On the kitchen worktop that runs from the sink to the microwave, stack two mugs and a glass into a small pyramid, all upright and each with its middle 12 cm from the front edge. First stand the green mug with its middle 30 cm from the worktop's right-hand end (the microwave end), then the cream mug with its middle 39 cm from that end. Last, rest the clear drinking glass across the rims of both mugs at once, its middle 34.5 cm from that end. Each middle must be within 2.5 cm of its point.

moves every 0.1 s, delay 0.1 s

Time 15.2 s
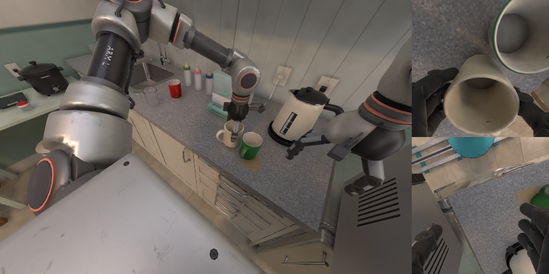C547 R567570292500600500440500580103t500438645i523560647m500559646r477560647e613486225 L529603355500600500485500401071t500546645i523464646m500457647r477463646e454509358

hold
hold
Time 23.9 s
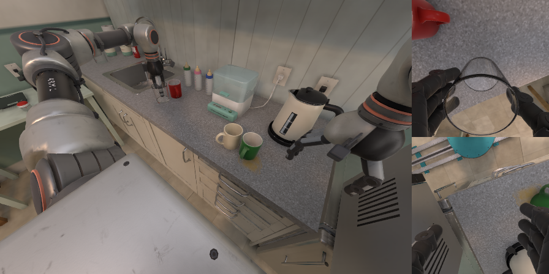C547 R567570292500600500440500580103t500438645i523560647m500559646r477560647e613486225 L443591418500600501536501407069t500545645i523465646m500458647r477463647e399530347

L544490466499496499500e504492500
L544490467499496499500e508490502
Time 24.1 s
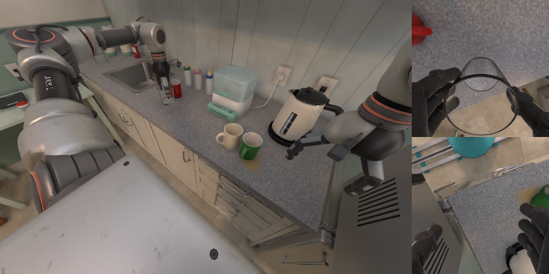C547 R567570292500600500440500580103t500438645i523560647m500559646r477560647e614486225 L453589411500600501538501408069t500545645i523465646m500458647r477463647e399528347

L544491467499496500500e511487503
L544490467499496500500
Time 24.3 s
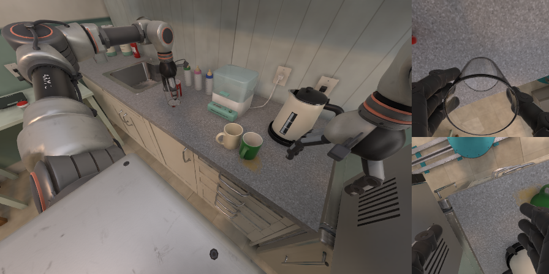C547 R567570292500600500440500580103t500438645i523560647m500559646r477560647e613486225 L462586404500600501541501409069t500545645i523465646m500458647r477463647e402525348

L544490466499496499500
L545490466499496499500
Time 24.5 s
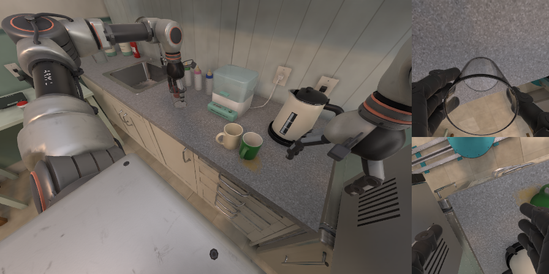C547 R567570292500600500440500580103t500438645i523560647m500559646r477560647e613486225 L472584397499600501544501410069t500545645i523465646m500458647r477463647e405521348

L545491467499496499500
L544491467499496499500
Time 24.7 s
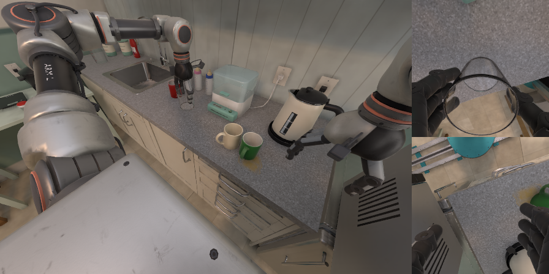C547 R567570292500600500440500580103t500438645i523560647m500559646r477560647e613486225 L482582389499600501547501411069t500545645i523465646m500458647r477463647e411516350

L544490466499496499500
L544490466499496499500e531481504
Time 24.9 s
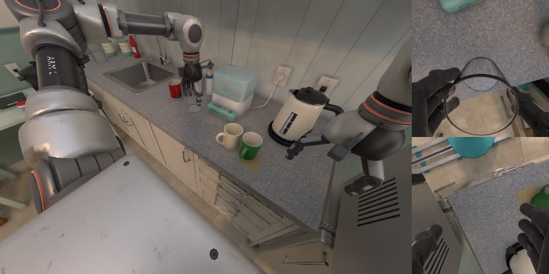C547 R567570292500600500440500580103t500438645i523560647m500559646r477560647e613486225 L491581382500600501549501413069t500545645i523465646m500458647r477463647e417511350

L544490467499496500500e534482503
L545491467500496500500e536481501
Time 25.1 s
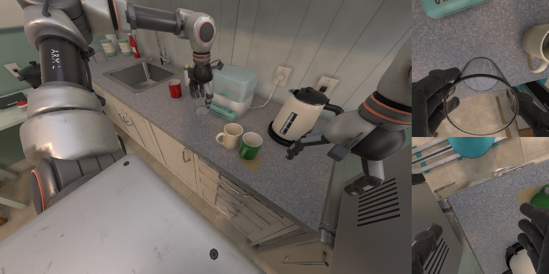C547 R567570292500600500440500580103t500438645i523560647m500559646r477560647e613486225 L501578375499600500552500414069t500545645i523465646m500458647r477463647e424507351

L545491466500496499500
L545491466499497499500
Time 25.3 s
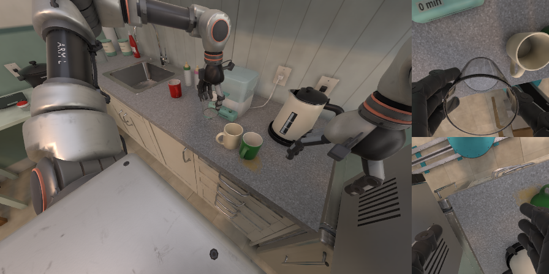C547 R567570292500600500440500580103t500438645i523560647m500559646r477560647e613486225 L510576368499600501554501416069t500545645i523465646m500458647r477463647e433502351

L544492467499497499500e540489501
L543494468499497499500e538501506
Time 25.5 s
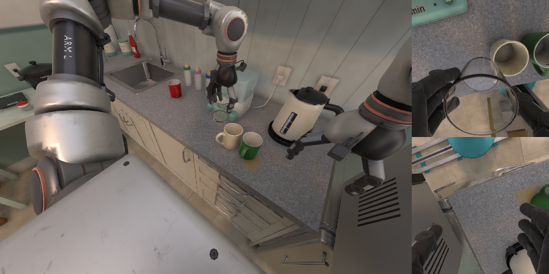C547 R567570292500600500440500580103t500438645i523560647m500559646r477560647e613486225 L520575361499600501556501417069t500545645i523465646m500458647r477463647e442499351

L539499471499497499500e535507508
L532505476e531504504
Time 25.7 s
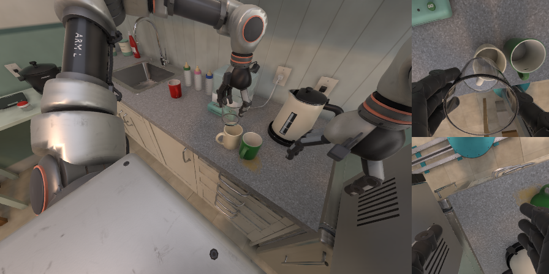C547 R567570292500600500440500580103t500438645i523560647m500559646r477560647e613486225 L529574355499600500558501419069t500545645i523465646m500458647r477463647e449500353

L522510484e523502501
L513512490500499499500e514505503
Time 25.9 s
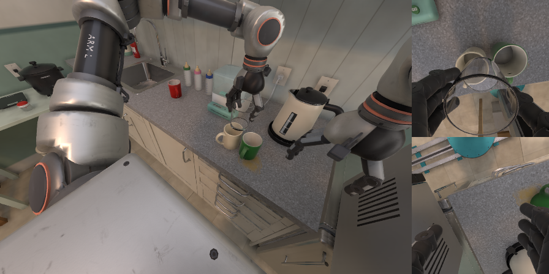C547 R567570292500600500440500580103t500438645i523560647m500559646r477560647e613486225 L535576350499600500559500419069t500545645i523465646m500458647r477463647e455501352

L505508495
hold
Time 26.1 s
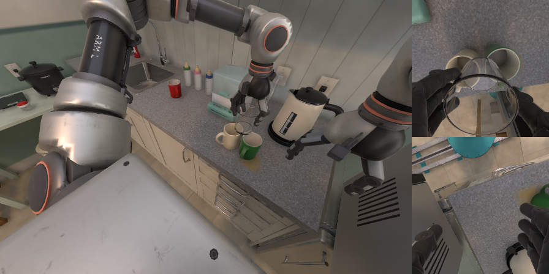C547 R567570292500600500440500580103t500438645i523560647m500559646r477560647e613486225 L538578348500600500560500420069t500545645i523465646m500458647r477463647e457502354

hold
hold
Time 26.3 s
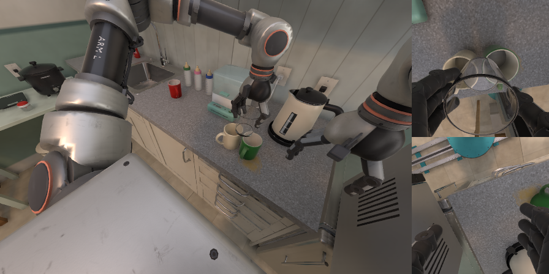C547 R567570292500600500440500580103t500438645i523560647m500559646r477560647e613486225 L538579348500600500560500420069t500545645i523465646m500458647r477463647e457502353

L500506499
L499512499
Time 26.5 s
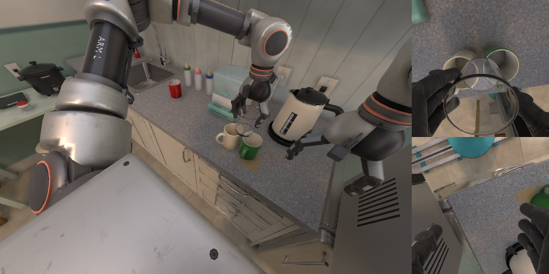C547 R567570292500600500440500580103t500438645i523560647m500559646r477560647e613486225 L538579348500600500560500420069t500545645i523465646m500458647r477463647e457502354

L499512500
R500500500 L499508500
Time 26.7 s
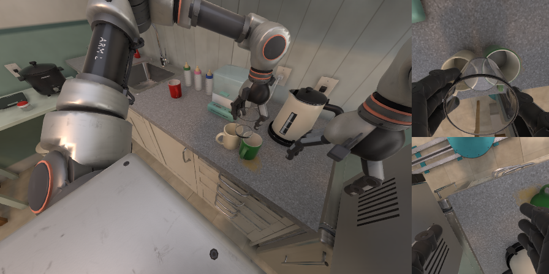C547 R567570292500600500440500580103t500438645i523560647m500559646r477560647e613486225 L537582348500600500560500420069t500545645i523465646m500458647r477463647e457503354

L499504500
L500500500
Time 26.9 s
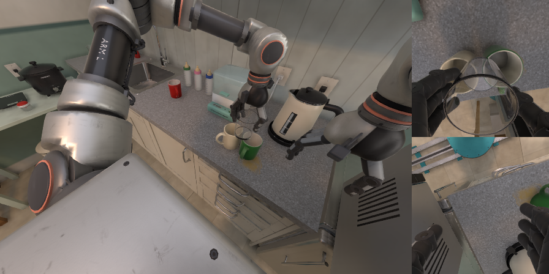C547 R567570292500600500440500580103t500438645i523560647m500559646r477560647e613486225 L537584348500600500560500420069t500545645i523465646m500458647r477463647e457504354

hold
hold
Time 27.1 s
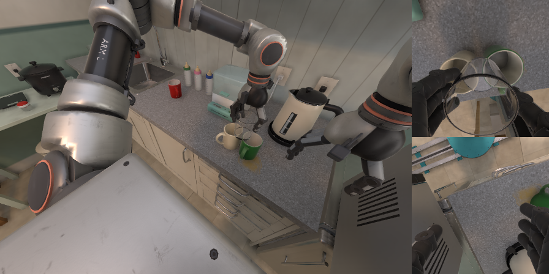C547 R567570292500600500440500580103t500438645i523560647m500559646r477560647e614486225 L537584348500600500560500420069t500545645i523465646m500458647r477463647e457504355

L500500500t500486499i500505500m500511499r500508499
Lt500495500i500502500m500504500r500503500
Lt500501500i500499500m500499500r500499500
Lt500501500i500499500m500499500r500499500
Lt500502500i500498500m500498500r500498500
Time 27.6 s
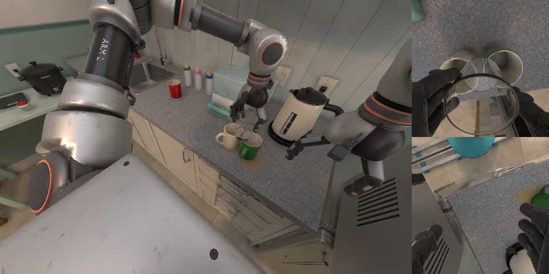C547 R567570292500600500440500580103t500438645i523560647m500559646r477560647e613486225 L537584348500600500560500420073t500548645i523464647m500456647r477462647e457504354

Lt500502500i500497500m500498500r500497500
Lt500505500i500492500m500494500r500492500
Lt500508500i500486500m500493500r500488500
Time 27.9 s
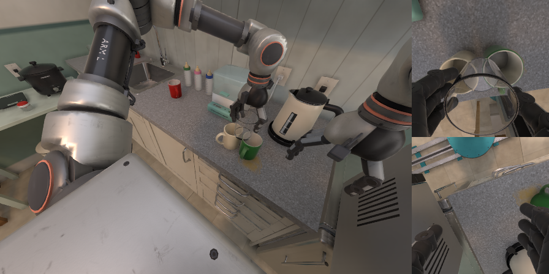C547 R567570292500600500440500580103t500438645i523560647m500559646r477560647e614486225 L537584348500600500560500420077t500549645i523461647m500455647r477459647e457504355

Lt500506500
Lt500502500
